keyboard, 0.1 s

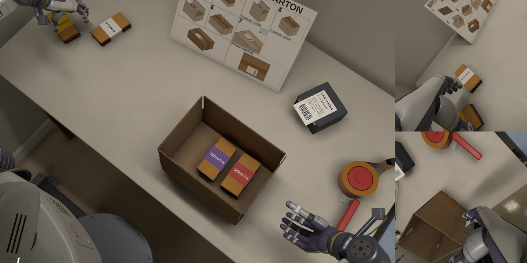R 230 1070 165, -78 21 60, 17 98 -12, 96, tips 15 -12 123, 21 105 125, 4 106 126, -13 107 122, -28 104 102. L -410 1215 799, -9 99 -5, -88 -11 -47, 86, tips 15 4 124, 21 -97 126, 4 -97 125, -13 -98 122, -27 -98 106. Base. Camera 1317, 0 94 33, 100 0 0

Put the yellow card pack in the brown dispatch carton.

L> a19 f8 w17 q2
